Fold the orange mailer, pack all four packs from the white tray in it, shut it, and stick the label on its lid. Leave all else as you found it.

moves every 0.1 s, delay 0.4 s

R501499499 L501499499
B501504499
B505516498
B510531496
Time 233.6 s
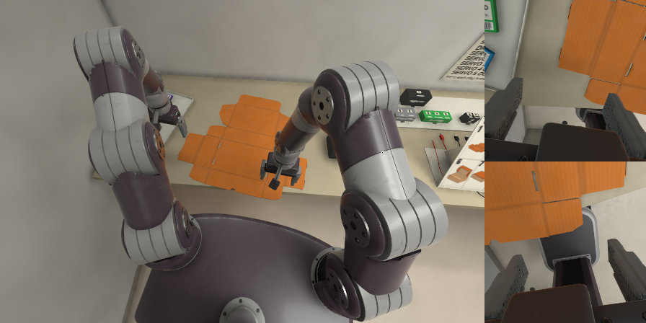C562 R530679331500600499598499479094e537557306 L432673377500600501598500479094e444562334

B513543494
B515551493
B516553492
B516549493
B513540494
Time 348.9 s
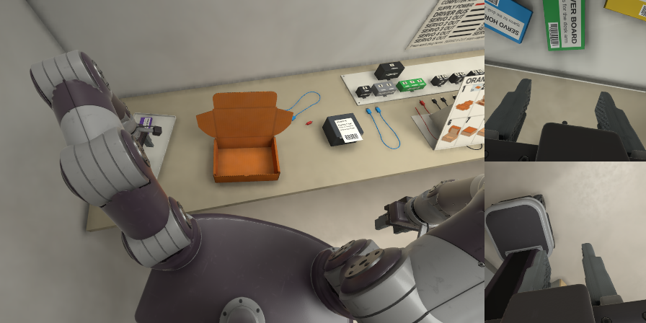C561 R601662286500600500598500478039e568546264 L408680356500600500505500600075e430566323

L501499500500500500500
hold
L500499499
hold
hold
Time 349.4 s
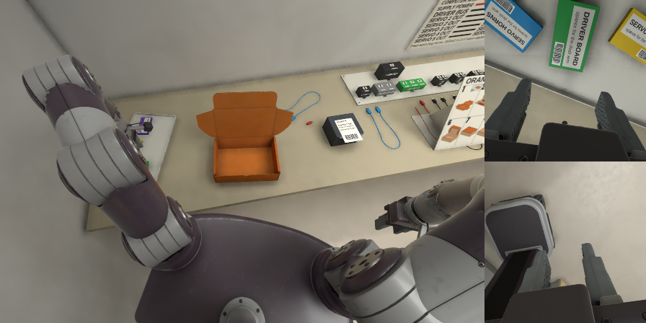C561 R601662286500600500598500478039e568546264 L401680356500600500485500599075e425568322

L501499499
L502499499
hold
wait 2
L491509499500500500492
L482520498
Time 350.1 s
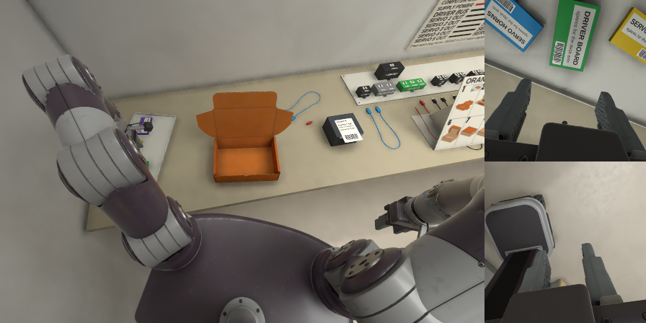C561 R601662286500600500598500478039e568546264 L402680356500600500485500599075e425568322

L478525497
L477525497501501500500
L477524497
L480523498
L488521498
L495518499
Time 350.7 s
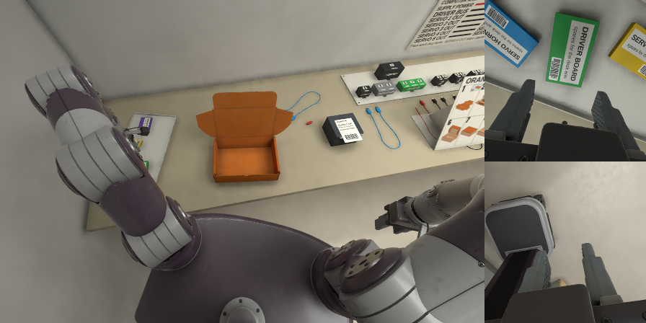C561 R601662286500600500598500478039e568546264 L396687355501600499485501599067e420574324

L499515499
L501513499
L501508499
hold
hold
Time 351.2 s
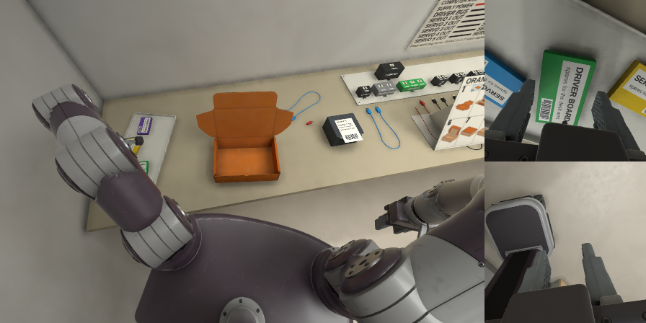C561 R601662286500600500598500478039e568546264 L388700354501600500486500599067e414586325

L501499499
L501499499500500501460
L500499499500500501460
L500499500500500500460
L500499499500500500490
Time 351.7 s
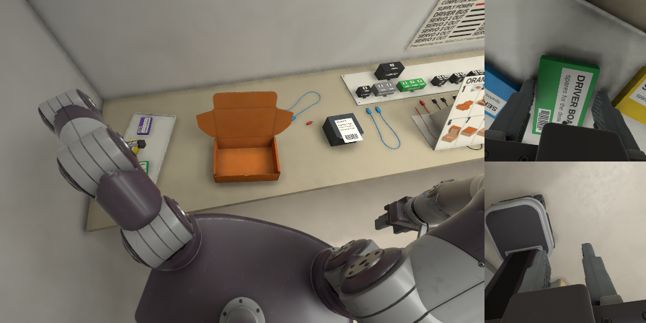C561 R601662286500600500598500478039e568546264 L388704354500600500486500599067e413589326

L500499499500500500490
L501499499500500500490
hold
hold
L500498500
L500488499
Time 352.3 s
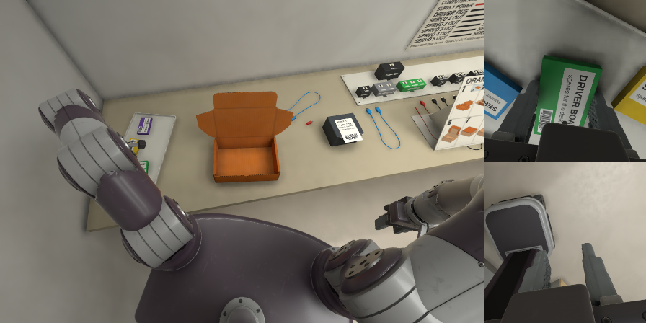C561 R601662286500600500598500478039e568546264 L387704354500600500486500599057e413589326

L501477499
L501471499
L501469499
L500465499
L500464499
L500476499
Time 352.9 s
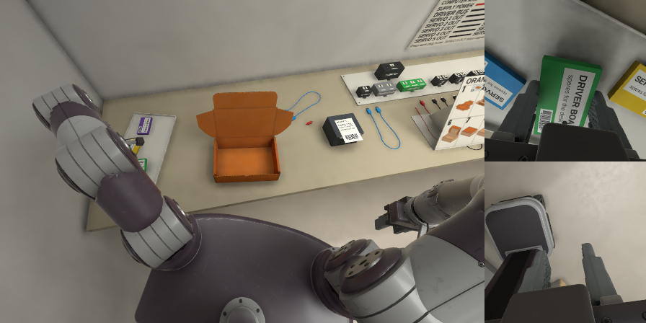C561 R601662286500600500598500478039e568546264 L388698354500600500486500599057e414585325

hold
hold
hold
hold
hold
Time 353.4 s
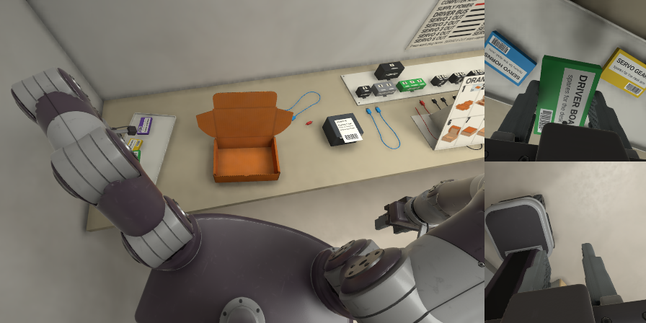C561 R600662286500600500598500478039e568546264 L388683354500600500486500599057e417573321

L517497500500512500500
L533495501501523500500
L541494502500528500500
L541495501500528499500
L540495501500528499500
L540495501500529499500
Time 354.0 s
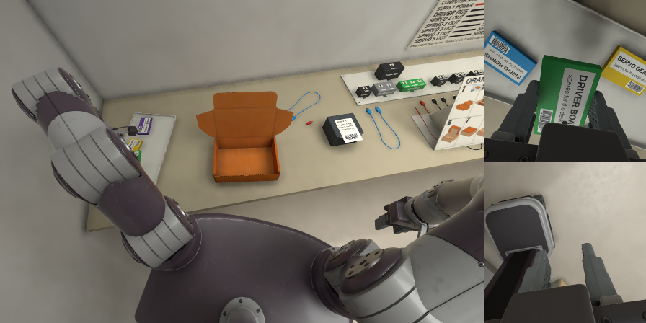C561 R601662286500600500598500478039e569546264 L390683354500600500493500600057e419572321

L540495502500529499500
L540496502500528499500
L540495502500528499500
L540495502500528499500
L539495501500528499500
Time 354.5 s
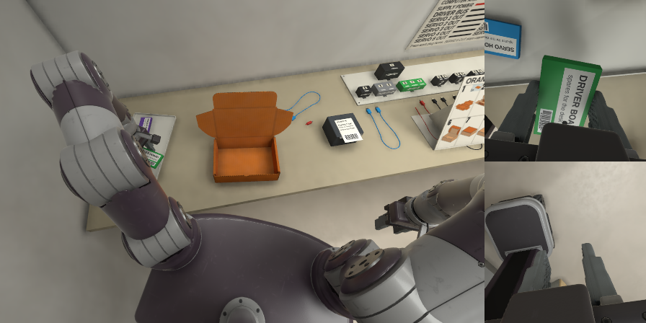C561 R601662286500600500598500478039e568546264 L411681355499600500544500590057e431565323

L539495501500529500500
L540496501500529500500
L540496502500528499500
L541496502500527499500
L543496503500525499500
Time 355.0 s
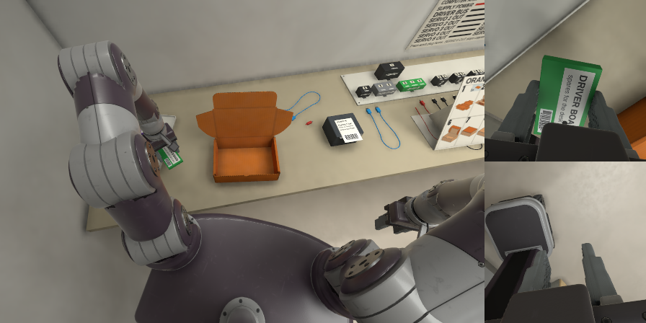C561 R600662286500600500598500478039e568546264 L432679357500600500583500556057e443561324

L552498504500516499500
L562500505
L568501505
L569502505
L569503505
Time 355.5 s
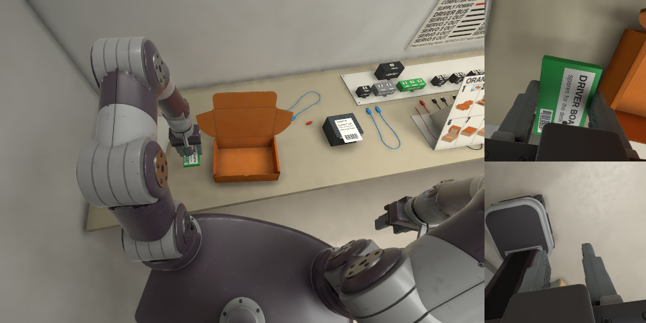C561 R600662286500600500598500478039e568546264 L454677358499600500600501509057e457559324

L569502505
L568502505
L563505505
L540518503
L515532501
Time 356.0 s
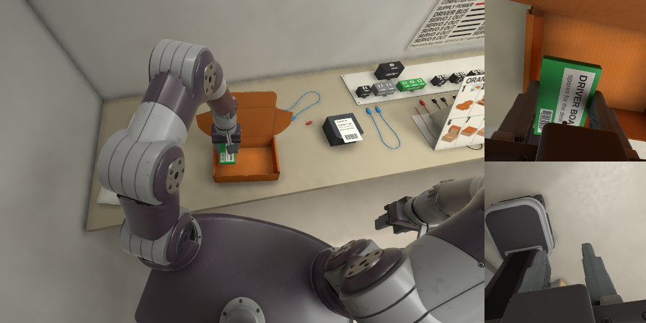C561 R600662286500600500598500478039e568546264 L489678361499600500600501504057e477563325

L501539500
L498538500
L499531500
L500524499
L499518499
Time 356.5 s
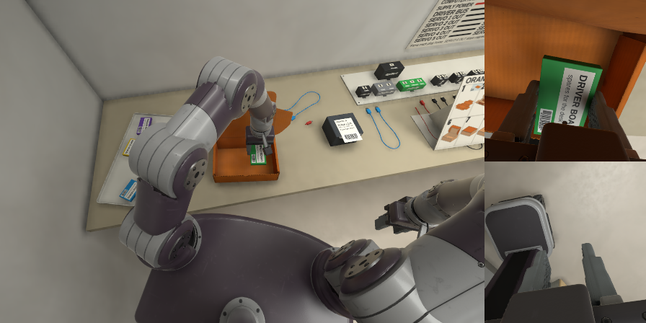C561 R600662286500600500598500478039e567546264 L513686363499600500600501504057e492574328

L499514499
L499508499
hold
hold
hold
